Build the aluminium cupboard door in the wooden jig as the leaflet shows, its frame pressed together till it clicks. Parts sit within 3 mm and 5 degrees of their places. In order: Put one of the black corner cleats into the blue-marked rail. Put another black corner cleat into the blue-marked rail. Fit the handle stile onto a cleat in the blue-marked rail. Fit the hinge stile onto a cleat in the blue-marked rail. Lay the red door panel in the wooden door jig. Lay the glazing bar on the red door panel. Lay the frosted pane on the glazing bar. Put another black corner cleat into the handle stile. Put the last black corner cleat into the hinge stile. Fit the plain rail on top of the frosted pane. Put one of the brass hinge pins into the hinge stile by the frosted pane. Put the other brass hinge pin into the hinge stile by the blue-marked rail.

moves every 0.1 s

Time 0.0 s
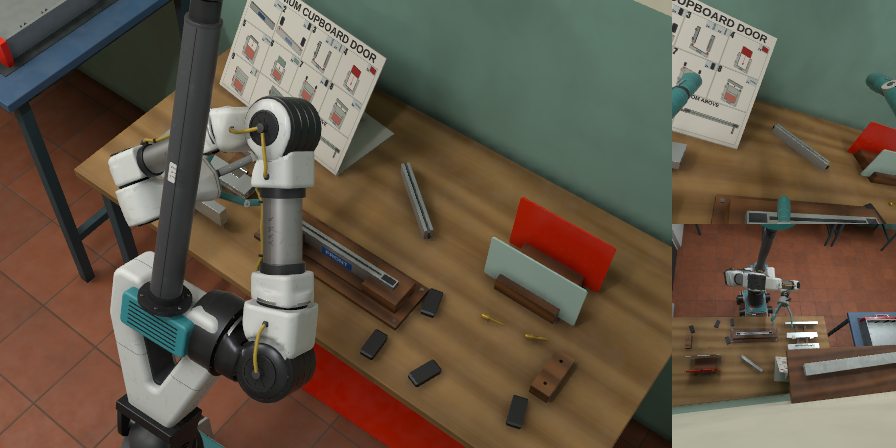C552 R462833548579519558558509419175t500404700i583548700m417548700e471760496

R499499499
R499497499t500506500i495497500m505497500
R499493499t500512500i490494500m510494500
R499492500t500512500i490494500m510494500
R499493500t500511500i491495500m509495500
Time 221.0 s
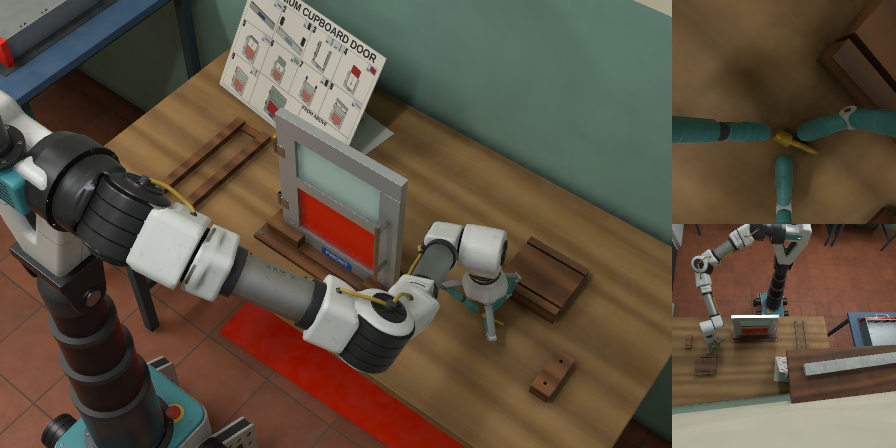C552 R568893490514598511590492456027t500480668i517510668m483510667e504782418

hold
hold
hold
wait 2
Rt500503500i497498500m502499500
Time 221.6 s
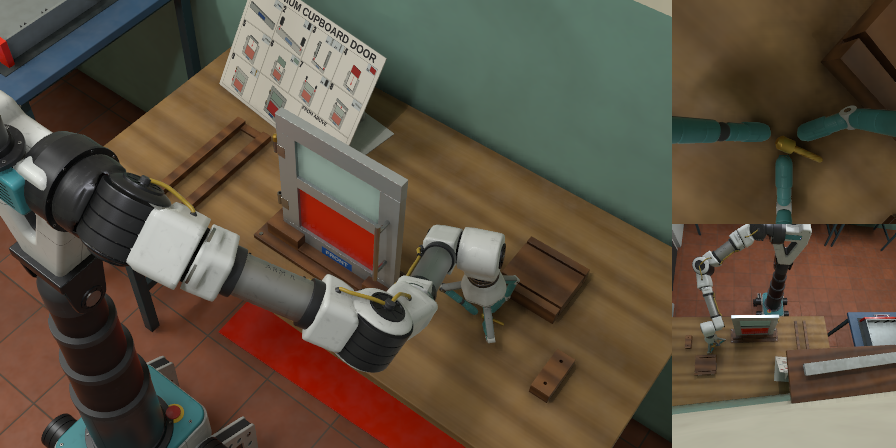C552 R568896490515598511590492456027t500480668i517510668m483510667e504784418

Rt500505500i495497500m504498500
Rt500505500m504498500
Rt500505500i495497500m504498500
Rt500505500i495497500m504497500
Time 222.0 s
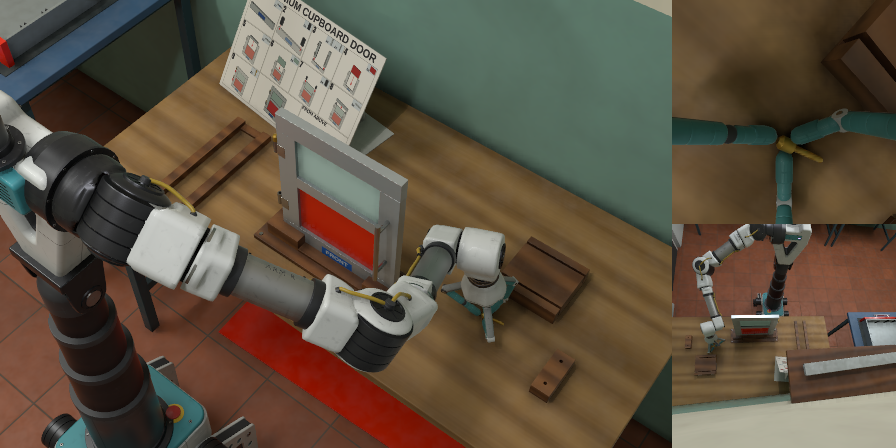C552 R568896491515598511590492456014t500487667i511507668m488507667e504784419

Rt500505500m504497500
Rt500505500i500500499m499500500
Rt500502498i497498497m503499498
Rt500503497i493496496m506498496
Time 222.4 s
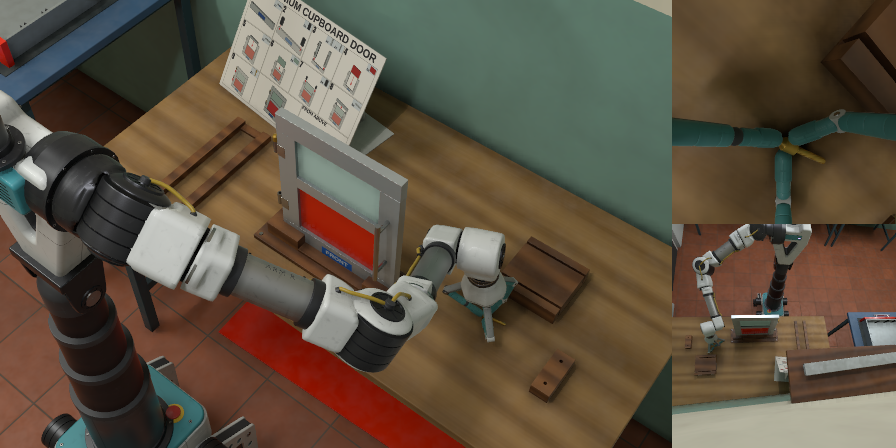C552 R568896491515598511590492456010t500491667i510506667m488506667e504784419

Rm507497496
Rt500501499i493498497
Rm507498497
hold
Ri493500497
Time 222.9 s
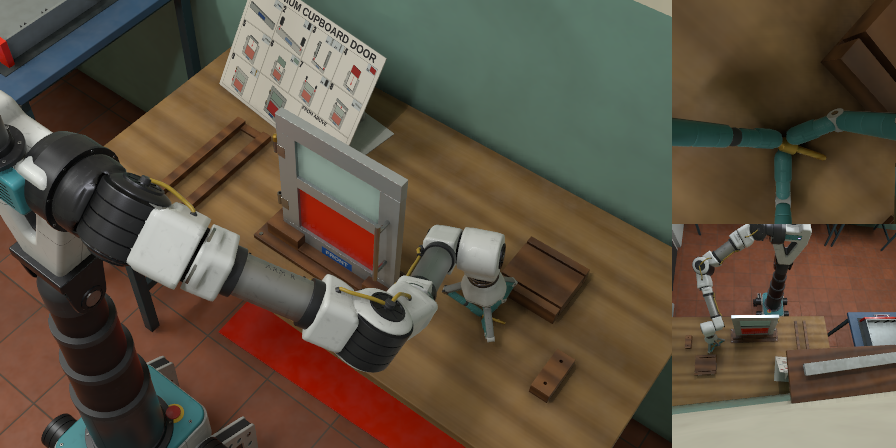C552 R568896490515598511590492456009t500491666i510504667m488506667e504784419

hold
hold
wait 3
Rm508498496
R499498499
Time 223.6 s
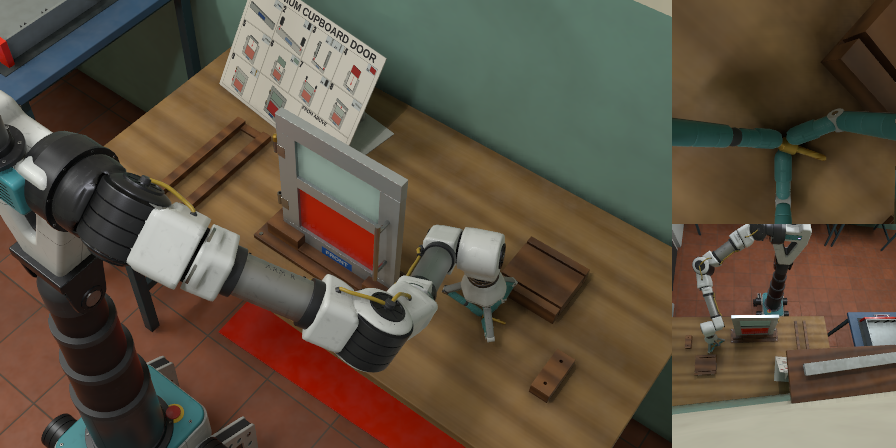C552 R568896491515598511590492456009t500491666i510504667m488506667e504784419

Rt500500501i492500496
hold
R499498500
hold
R499497500
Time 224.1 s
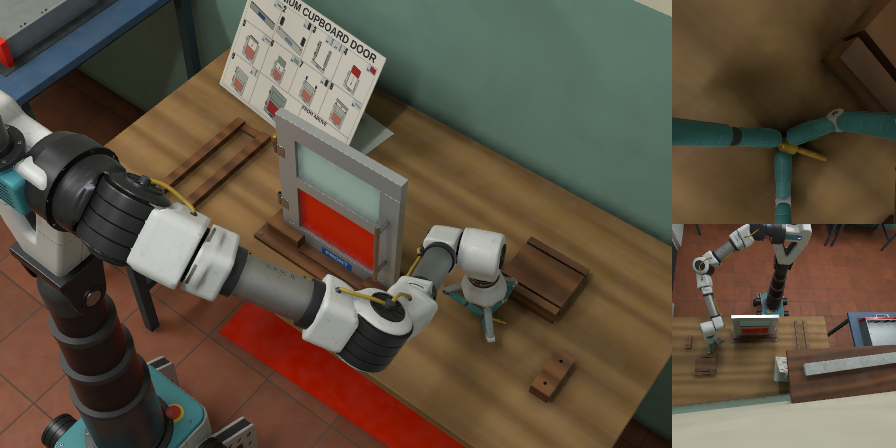C552 R568896490515598511590492456009t500491667i510504667m488506667e504784419

R499494500
R498491500t500500499m508499496
R498486500
R498483500i492501497
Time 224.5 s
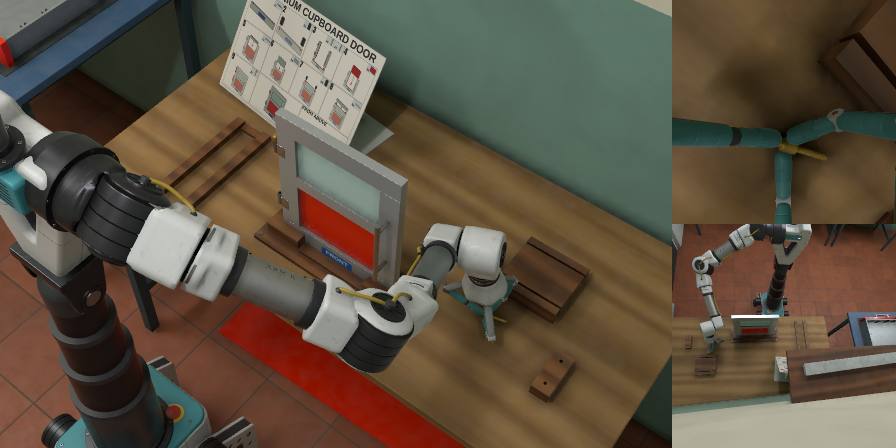C552 R568895490515598512590492456009t500491666i510504667m488506667e504783418

R498476500t500503498i494498497m506497497
R497470497499498499500
R489465486495489494500t500502499
R479462473490478489500
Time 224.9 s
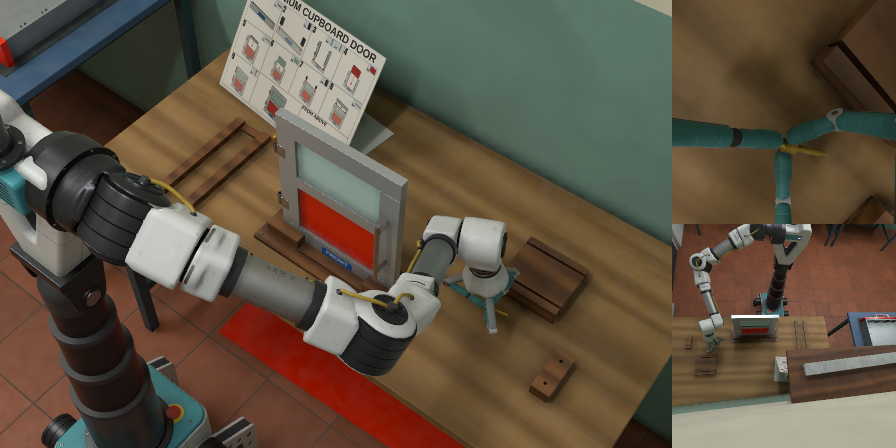C552 R568887490516598511591490459008t500492665i510504667m488506667e505779414

R469464456485469485500
R462466446482465483500
R459470439479463483500
R459472437477463484500
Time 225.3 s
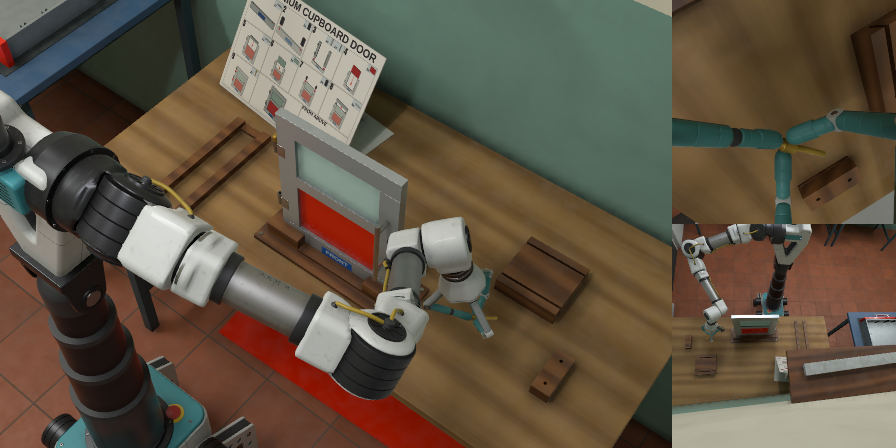C552 R559876475530595501595470494008t500492665i510504667m488506667e502767398

R462474439475464486500
R466475442474465487500
R471476447472465488500i493499497m507498497
R476476452471466488500t500501500
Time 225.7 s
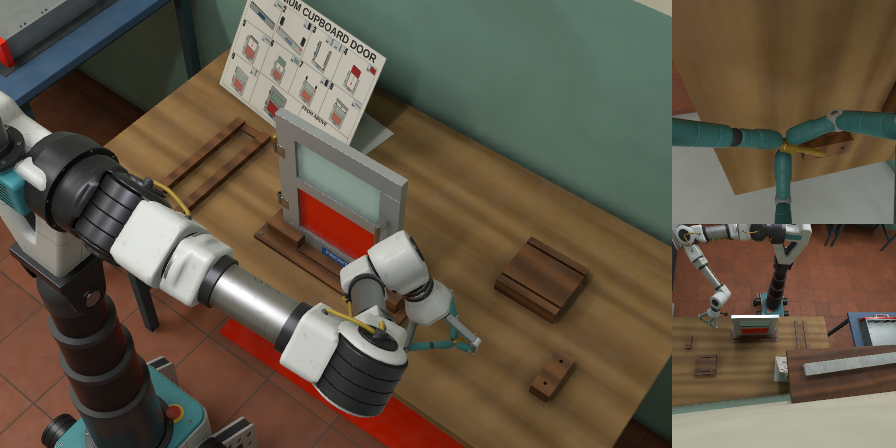C552 R550869458543590492586461534008t500492665i510503667m488506667e498755387

R482477458469467489500
R488478463468469490500
R494480472469473492500
R497483479473477494500
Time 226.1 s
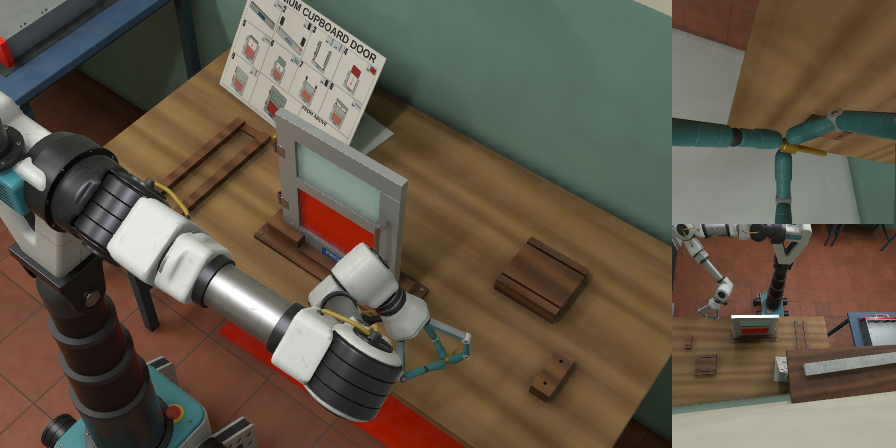C552 R545862444557580482563471572008t500492666i510504667m488506667e496751384

R499487487478483495500
R500491492484488497500
R500494496
R500496498495497499500i493499496
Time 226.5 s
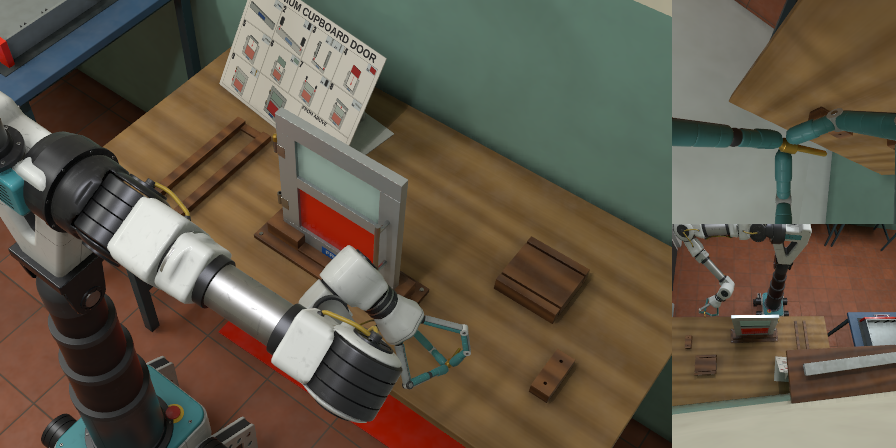C552 R546858439565572476546488588008t500492666i510504667m488506667e496752384

R499498499
R499499499499500499500
hold
hold
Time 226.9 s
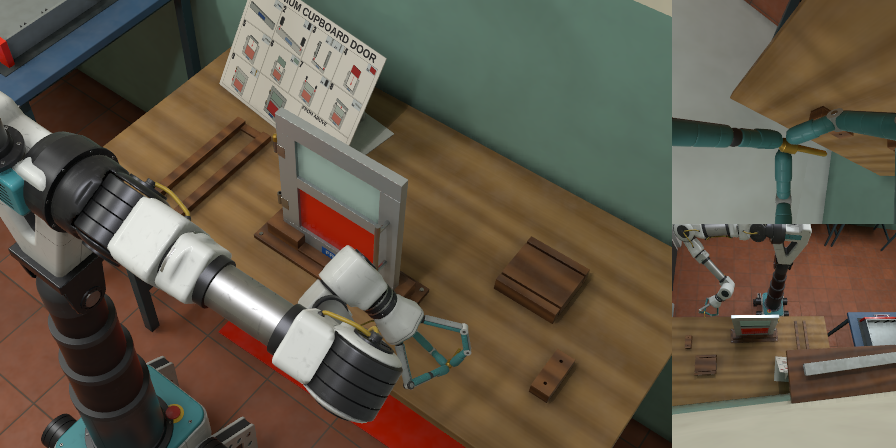C552 R546858439565571475546490588008t500492666i510504667m488506667e497752384

hold
R498498500 B500504500
Ri493500496 B499510500
B498519500
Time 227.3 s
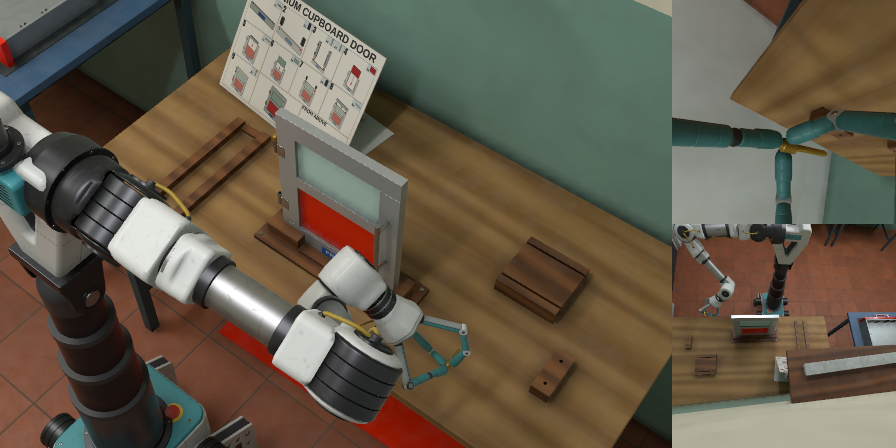C552 R545858439565571475546489588008t500492666i510504667m488506667e495752385

B498527500
B497535500
Rm507498496 B496541500
B496547500
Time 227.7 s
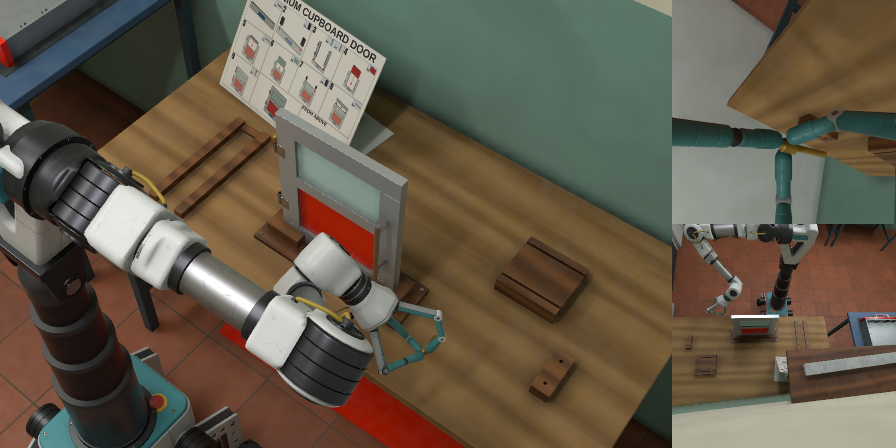C552 R533858447565571475546489588008t500492666i510504667m488506667e484753392

B496553499
B495558499
R499499500 B494563500
B494567500
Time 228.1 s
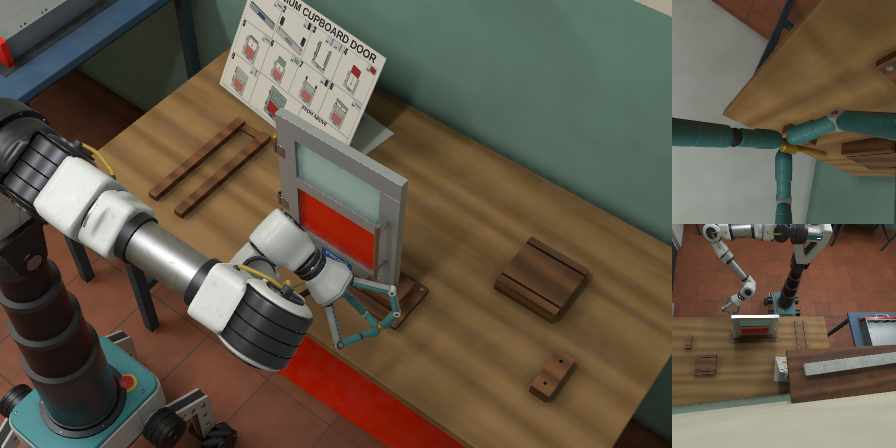C552 R516858458565571475546489588008t500492666i510504667m489506667e464753405

Rt500500501 B494570500
B493572500
B493574500
Rt500501499 B494575499
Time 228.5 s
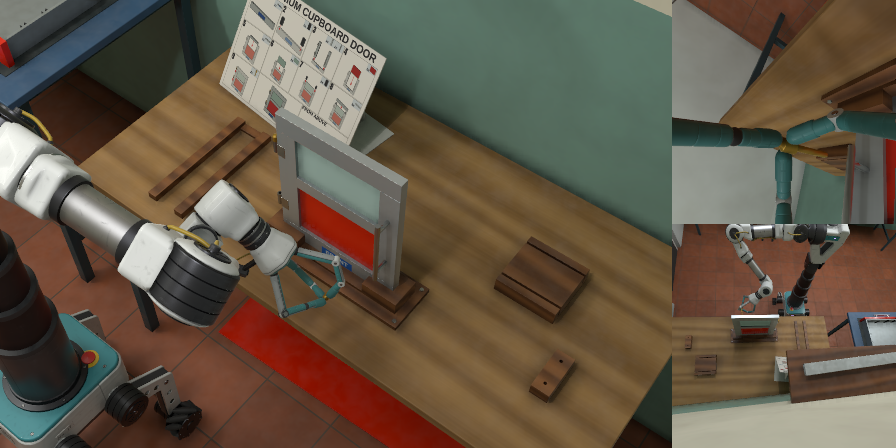C552 R488858477565571475546489588009t500491667i510504667m489506667e439753422

B494575499
B493574500
B493572500
B494568500
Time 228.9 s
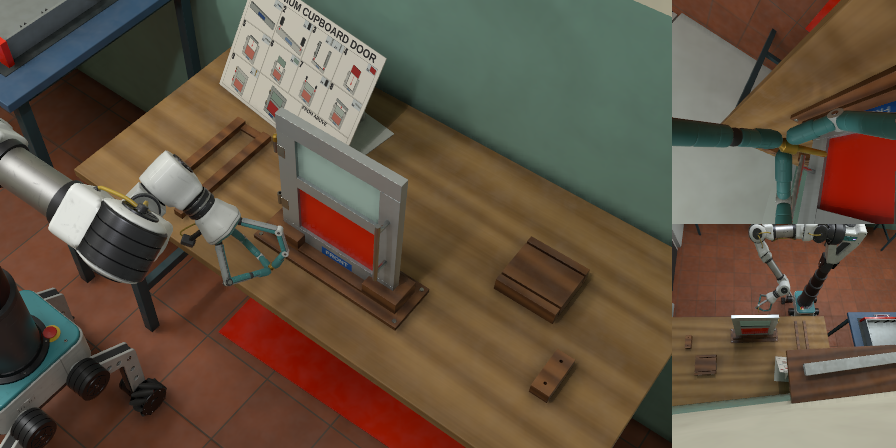C552 R462858494565571474546489588009t500492666i510504667m489506667e413753439

B495565500
B495561500
B495556499
B495550499
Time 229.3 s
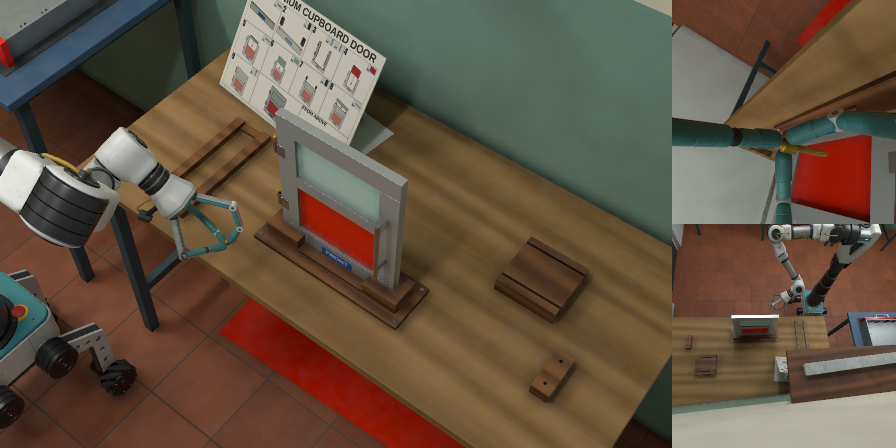C552 R441858508565571474546490588009t500492666i510504667m489506667e391752453

B496544500
B497537500
B498530500
Ri493500497 B498523500
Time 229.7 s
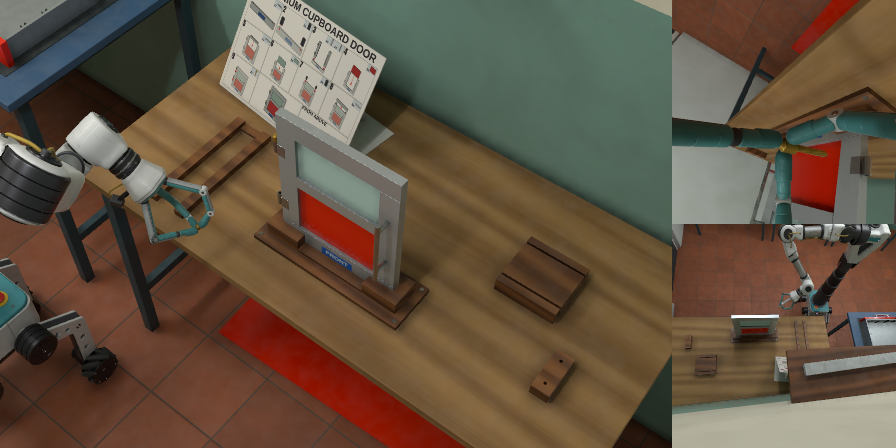C552 R427858517565571474546489588009t500492666i510504667m489506667e378752462

B498515500
hold
hold
hold
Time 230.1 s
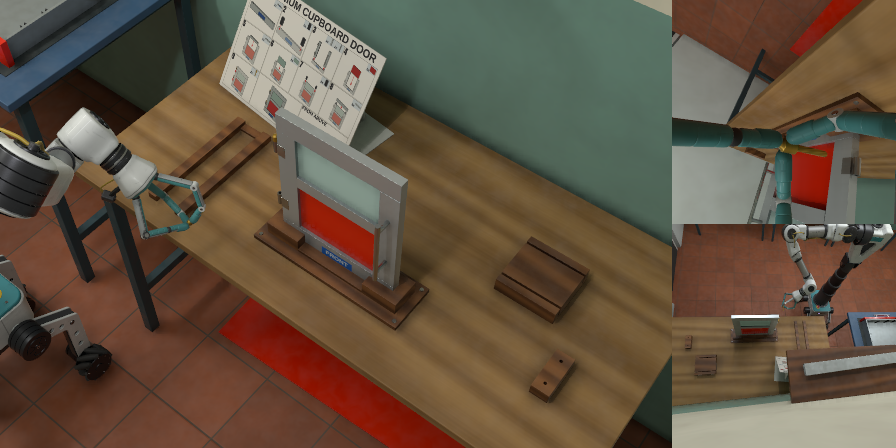C552 R424858519565571474546489588009t500492666i510504667m489506667e374752464

R501496499494496500500 B500500500
R502490499487491499500
R507485501477484498500
R514482503470479498500
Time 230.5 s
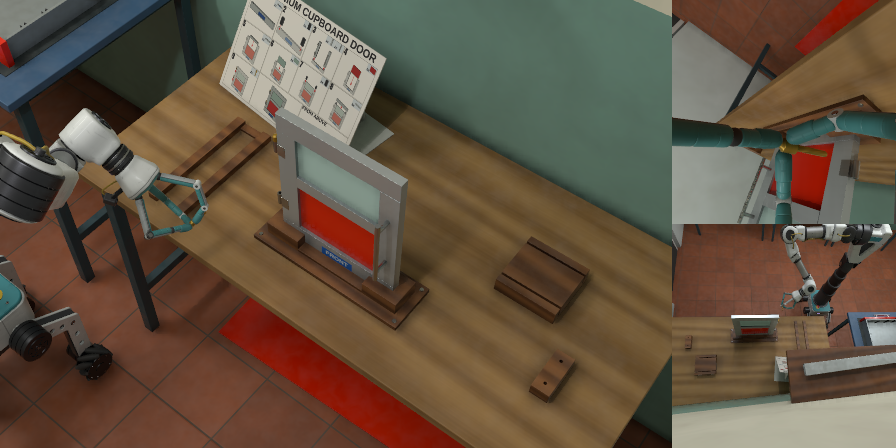C552 R426856518567568472539499592009t500492666i510504667m489506667e375754464

R522481508464477499500
R528481513461477499500
R534482521460479500500
R539484527459480501500
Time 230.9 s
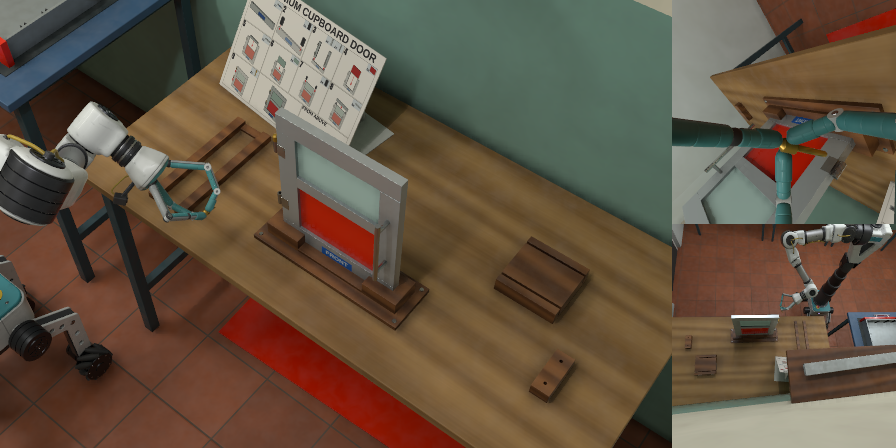C552 R434850520575556465516535592009t500492666i510504667m489506667e376761469

R545486534458481502500
R549489539456482503500
R553492545456484504500e511540555
R554496548456486505500i492501497e510537562
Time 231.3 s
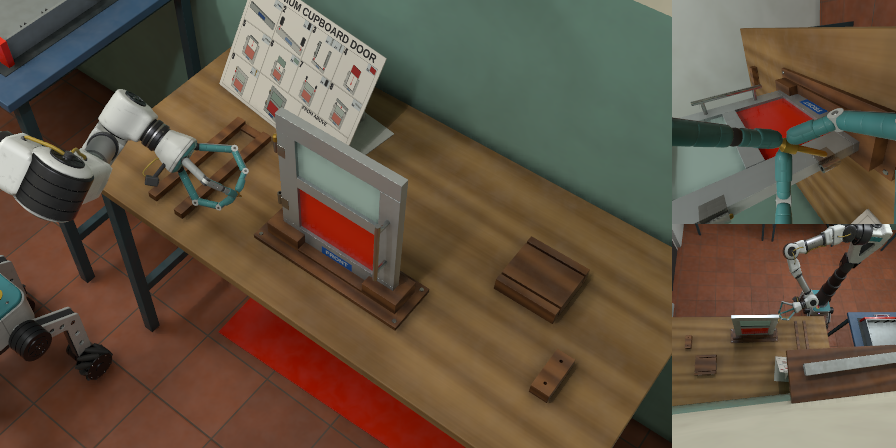C552 R450846530580542458498573569009t500492666i510504667m489506667e380774481

R549500545460488505500e509531563
R541505538465490505500
R528507527473492504500i493500497m507498497
R517508516481495504500
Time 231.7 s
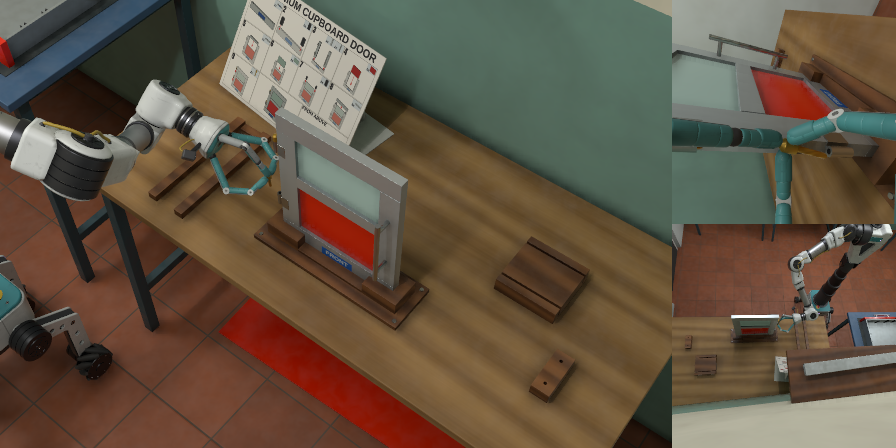C552 R465847542583530452487593535009t500492666i510504667m488506667e382783499

R508505508489497502500
R503502503494498501500
hold
hold
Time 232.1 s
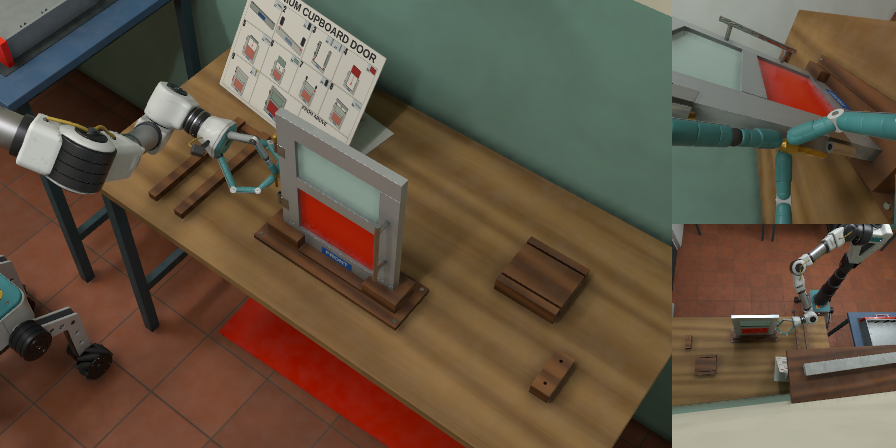C552 R467848544583527451484595525009t500492666i510504667m488506667e382784503

hold
hold
R502499496498500500500m508499496
R505499493496500500500
R505500492
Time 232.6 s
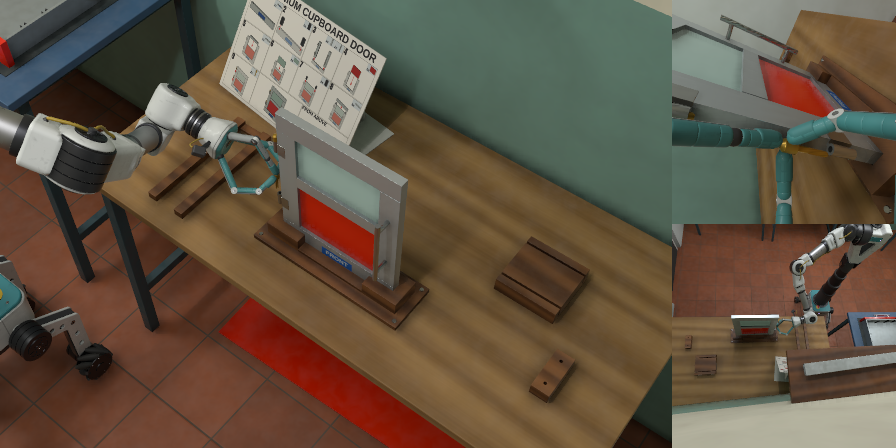C552 R468848543583526451483596523009t500492666i510504667m489507667e382784503

R503499495
hold
hold
Rm507497497
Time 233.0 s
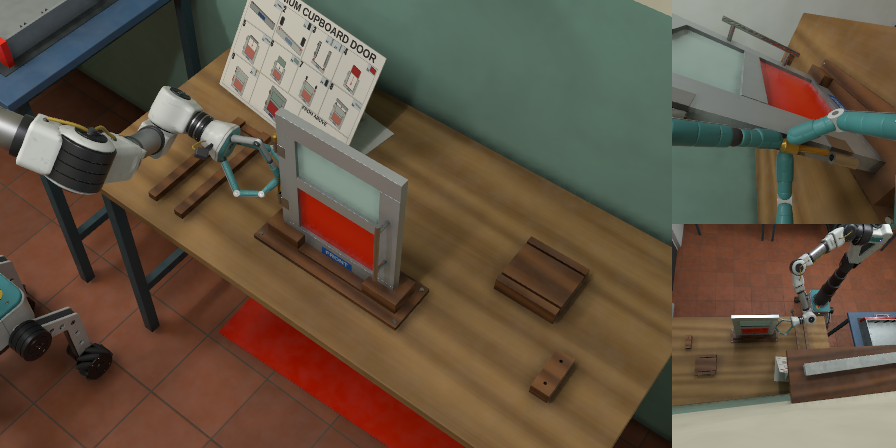C552 R469849542583525451483596521009t500492666i510504667m489508667e382784503

hold
hold
R498498500502500499500
R498498500504501497500
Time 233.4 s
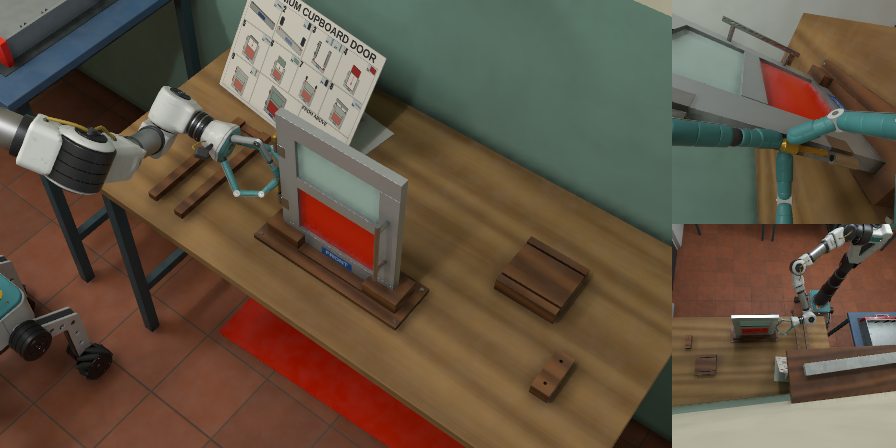C552 R469848542583525451483596522009t500492666i510504667m489507667e382784503

R498498500505501496500
R498497500506501495500
hold
hold
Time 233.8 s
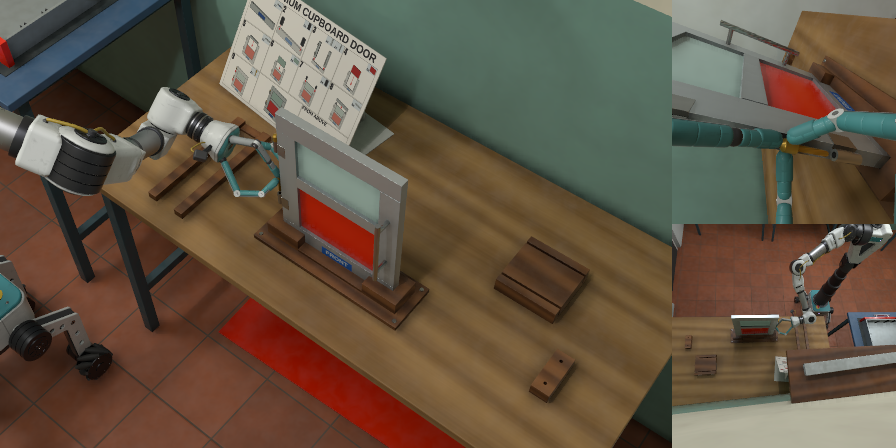C552 R469848542584524451488596527009t500492666i510504667m489507667e382785503

hold
hold
hold
R498501500499499500500
R498504500498499501500
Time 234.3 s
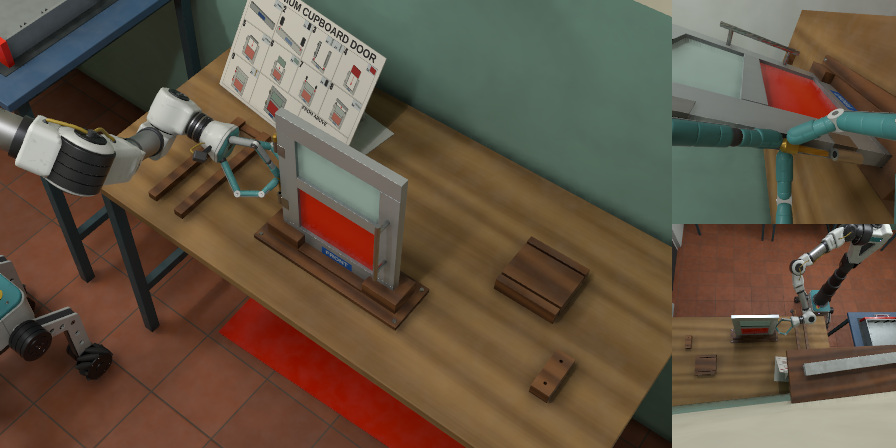C552 R469848542584524452488595527009t500492666i510504667m489507667e382785502

R498506500
R498506500
R498507500
R499508500
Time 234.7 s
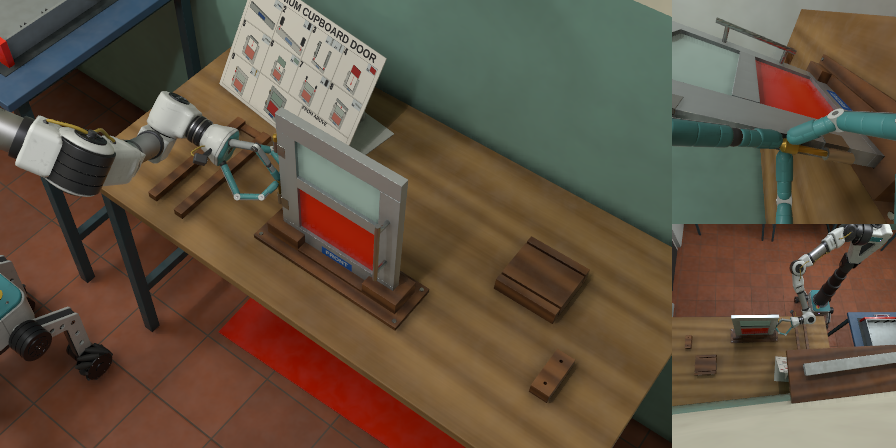C552 R469851542584524452487596526009t500492666i510504667m489507667e382786503

R499510500
R499512500
R498513500
R498514500
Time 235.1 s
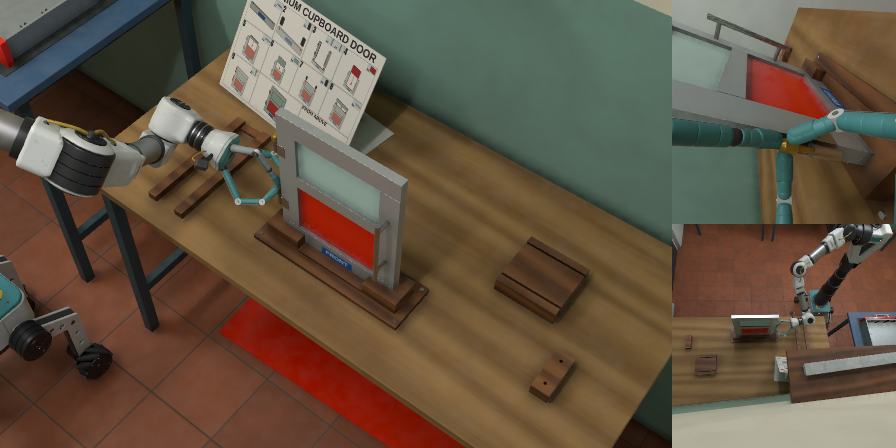C552 R469855542584524452487596526009t500492666i510504667m489507667e381788505

R498512500
R499510500
hold
Rm507497496
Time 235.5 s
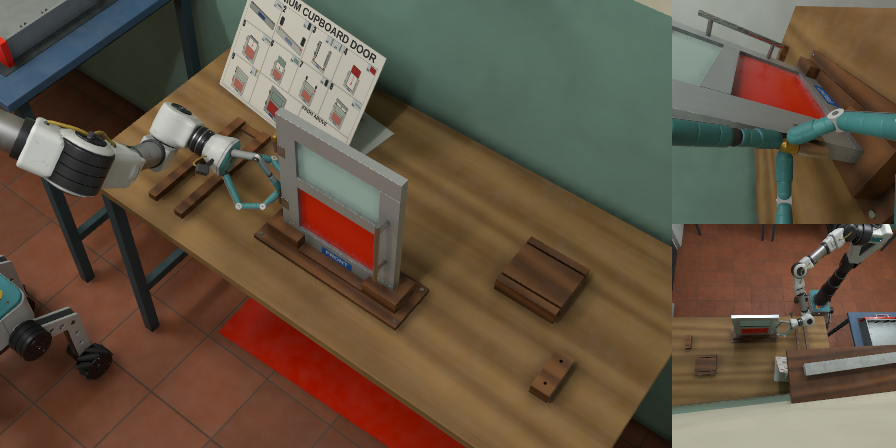C552 R469858542584524452487596526009t500492666i510504667m489507667e380790506

hold
R498499500
hold
Rt500499500
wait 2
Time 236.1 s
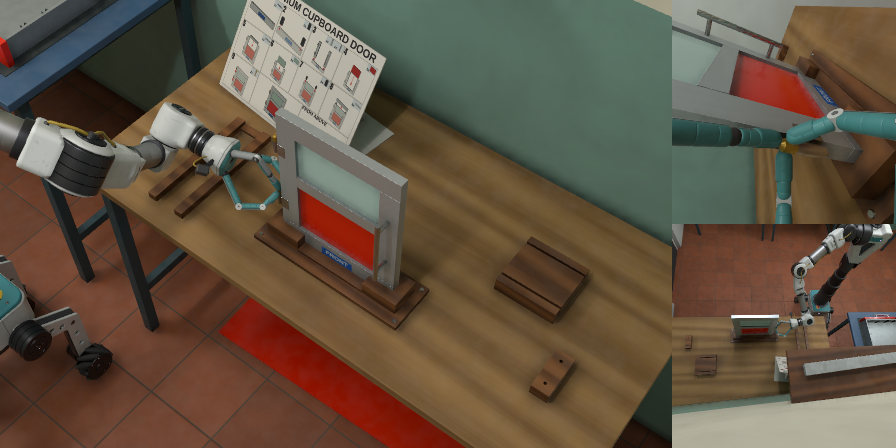C552 R469859542584524452487596526009t500491666i510504667m488507667e380790506

Rt500502499i494498497m506497497
hold
hold
R498498500t500501500i497500499m503499499
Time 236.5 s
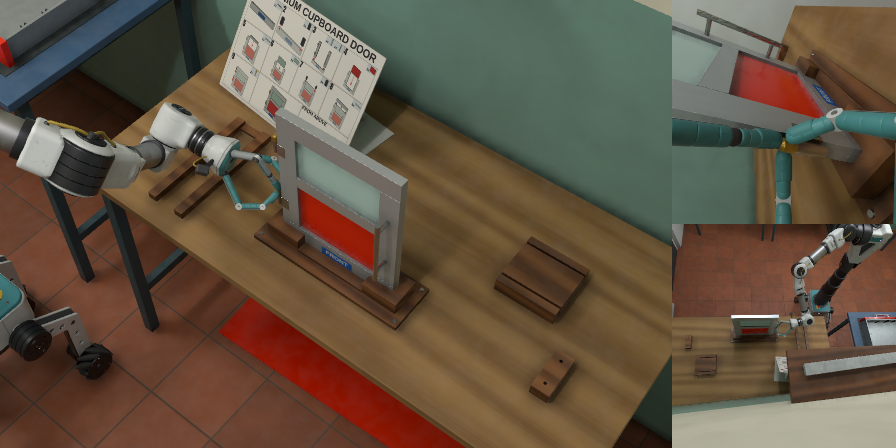C552 R469859542584524452487596526008t500492666i510503667m488506667e380790506

Rt500499500i500501500m500501500
Ri501501500m499501500
Rt500498500i502501500m498501500
Rt500497500i502501500m498501500
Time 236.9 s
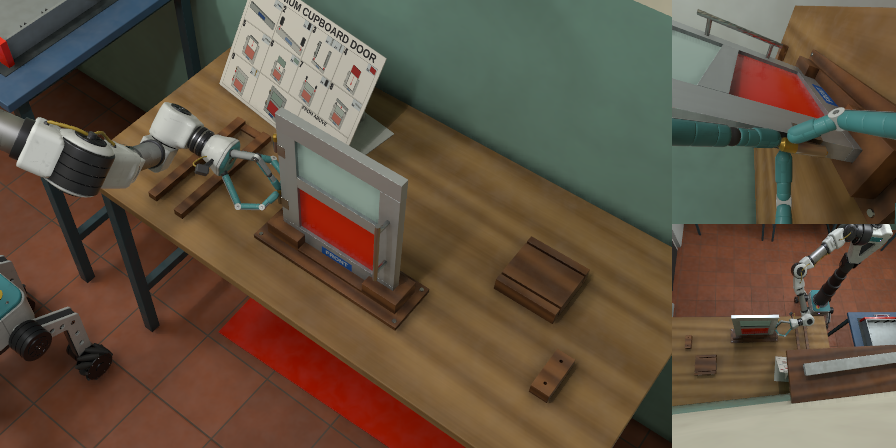C552 R468859542584524452487596526012t500490666i511504667m487507667e380790506

Rt500496500i503502500m497502500
Rt500495501i504503500
Rt500496501i503503500m499501500
Rt500497501
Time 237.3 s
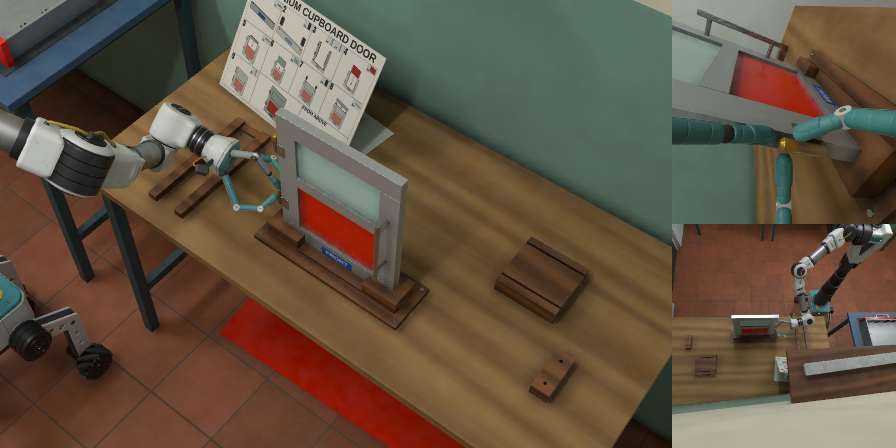C552 R468859542584524452487596526020t500485666i515507668m485509667e380790506

Rt500498501i500502500
Ri500501500
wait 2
R496498501t500493501i505503500m495503501
R493497503t500486500i509506500m491505500
R487495507t500485500
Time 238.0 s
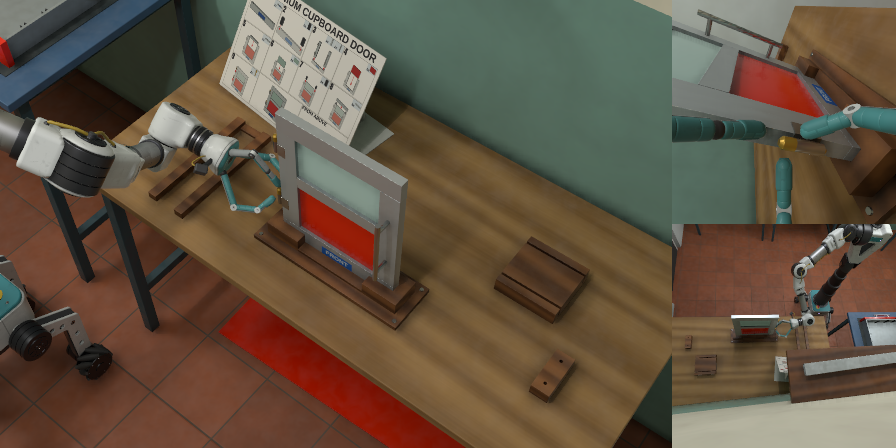C552 R467859543584524452487596526039t500473668i521513668m478513668e380791506

R481493510t500492500i505503500
R472490515t500501500
R464488519500499500500
R460485515501495504500t500502500e503490488
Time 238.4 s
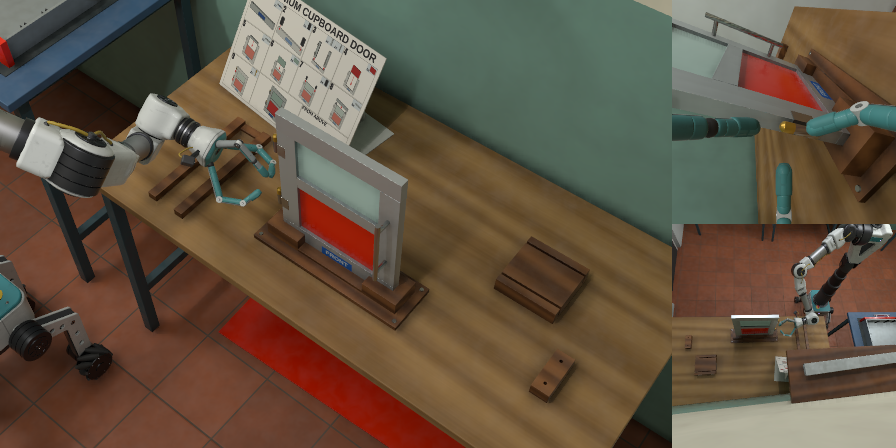C552 R461857547584524452487596526044t500471667i524514668m476514667e380791507

R460482508503490509500
R463479496505486513500
R466479488506484515500
R468478483507483516500
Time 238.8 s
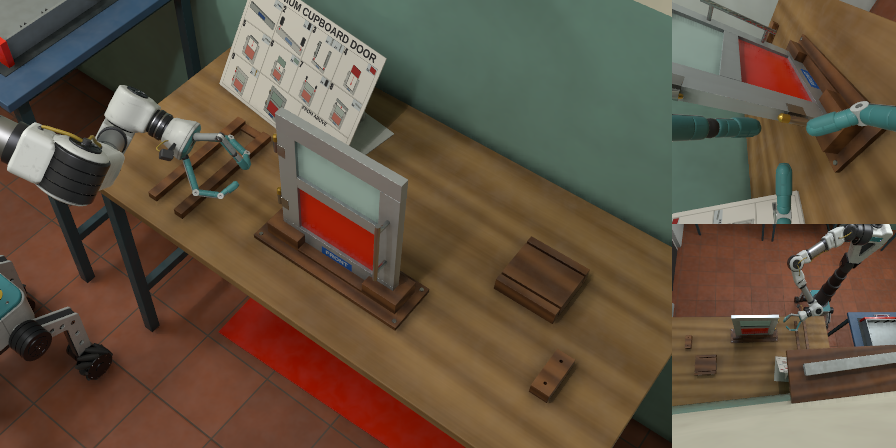C552 R450852549586536464473592528044t500471667i524514668m476514667e381783495

R470478481507482516500
R471478480507482516500
R473479480506482515500
R477482483506483513500
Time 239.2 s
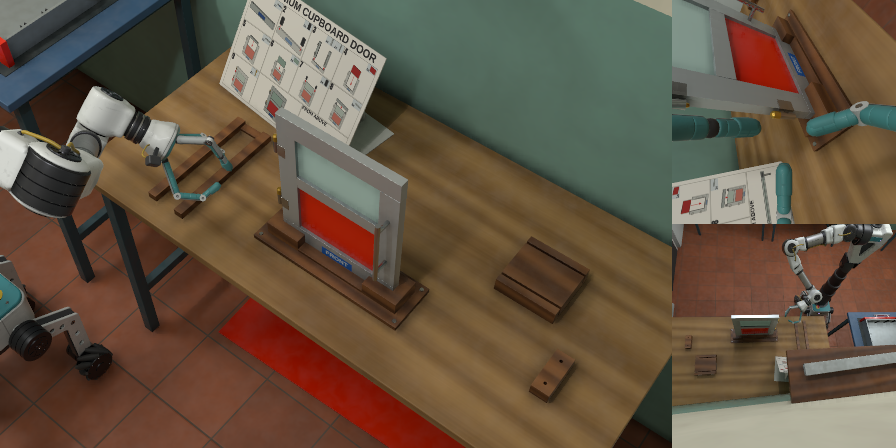C552 R441847545584552484453584528044t500471667i524514668m476514667e380766477

R482486486505485511500
R488490491504488509500
R492493494503492507500
R495496497502495504500
